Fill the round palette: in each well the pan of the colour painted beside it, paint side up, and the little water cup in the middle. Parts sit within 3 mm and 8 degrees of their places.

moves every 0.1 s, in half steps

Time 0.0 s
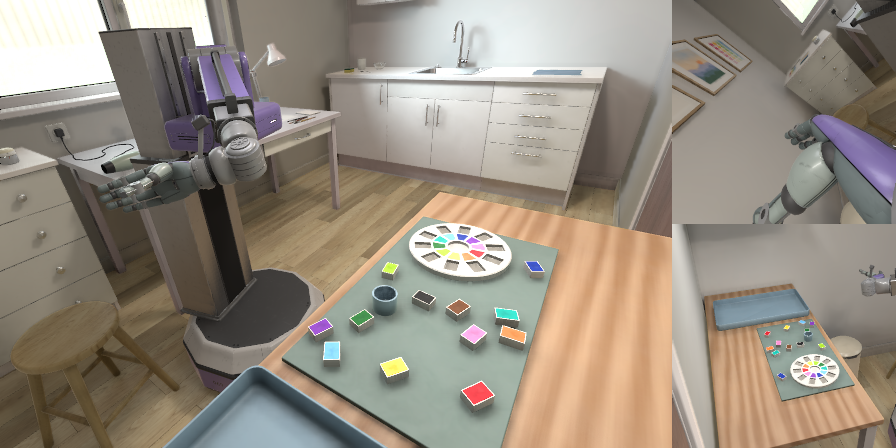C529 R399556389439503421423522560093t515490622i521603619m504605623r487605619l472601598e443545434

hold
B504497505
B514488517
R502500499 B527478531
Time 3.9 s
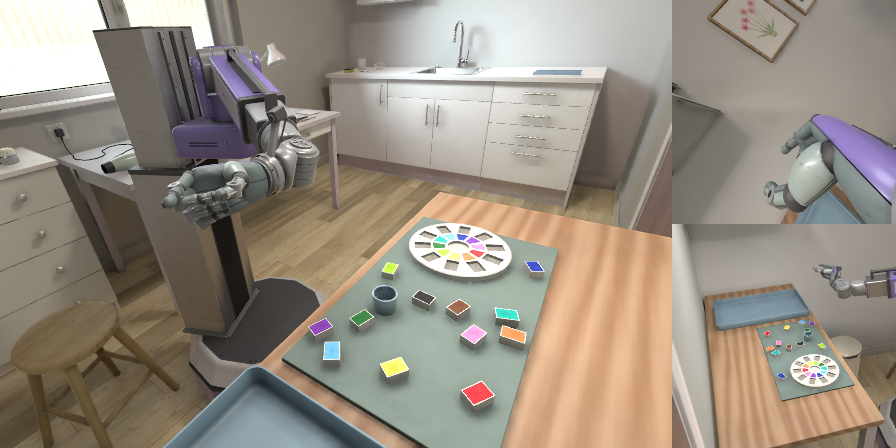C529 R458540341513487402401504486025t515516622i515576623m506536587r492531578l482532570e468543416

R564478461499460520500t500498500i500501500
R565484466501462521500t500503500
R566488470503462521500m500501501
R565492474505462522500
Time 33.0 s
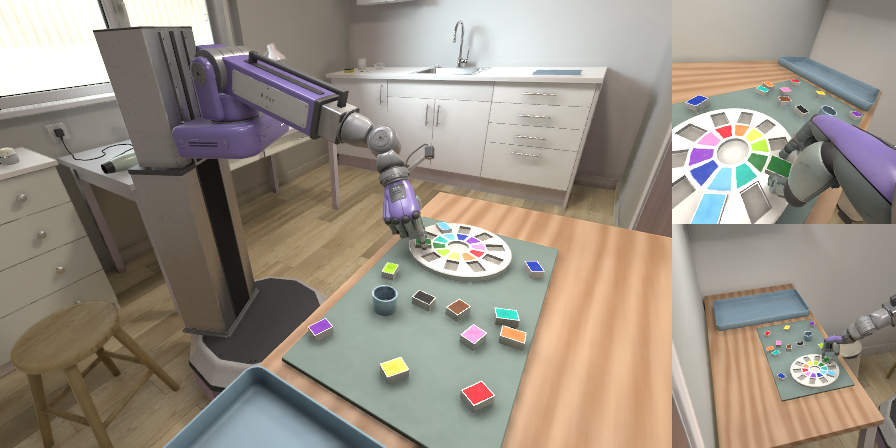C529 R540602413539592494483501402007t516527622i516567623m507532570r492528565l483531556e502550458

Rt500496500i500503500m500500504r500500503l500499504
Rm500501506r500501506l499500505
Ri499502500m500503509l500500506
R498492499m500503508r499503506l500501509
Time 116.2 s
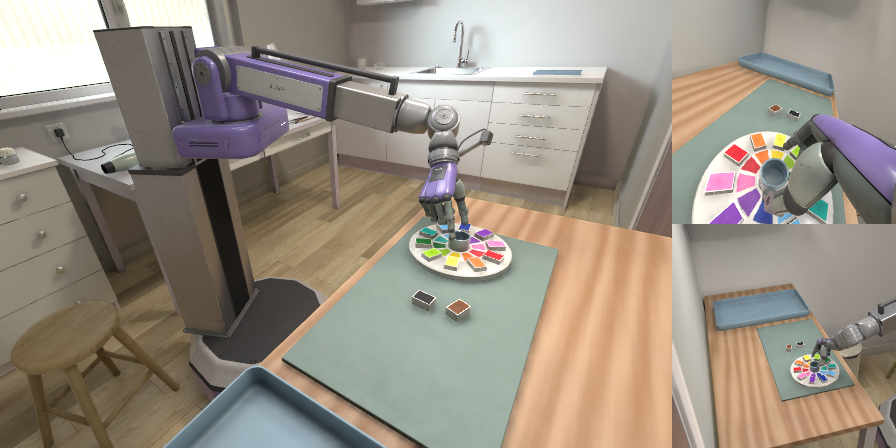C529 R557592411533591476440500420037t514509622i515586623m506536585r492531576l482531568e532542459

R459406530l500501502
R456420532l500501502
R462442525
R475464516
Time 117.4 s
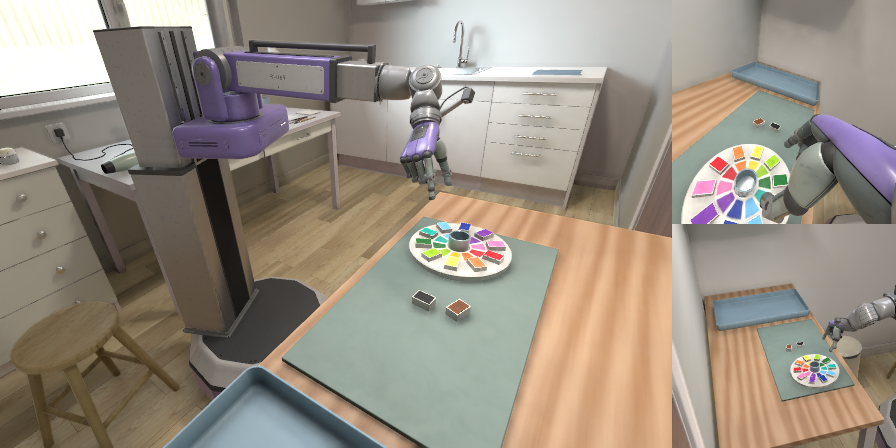C529 R548574418533591476440500420043t515505622i515589622m506536587r492531578l481532570e522527465

hold
hold
hold
hold
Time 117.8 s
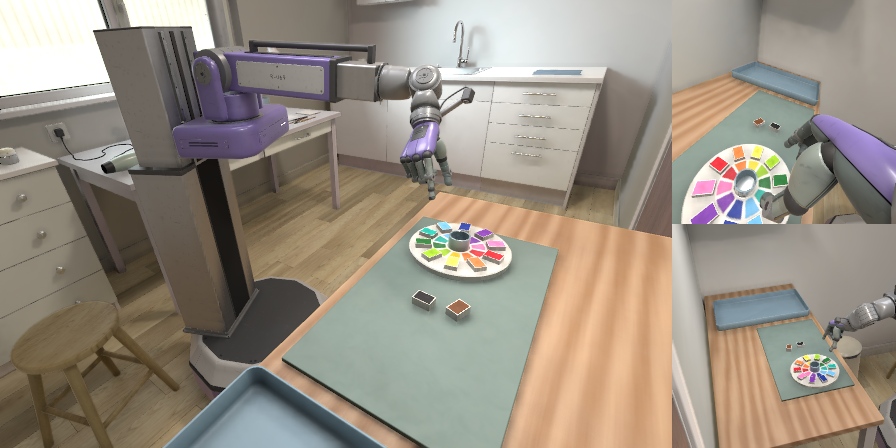C529 R548574418533591476440500420043t515505622i515589622m506536587r492531578l481532570e522527465

done
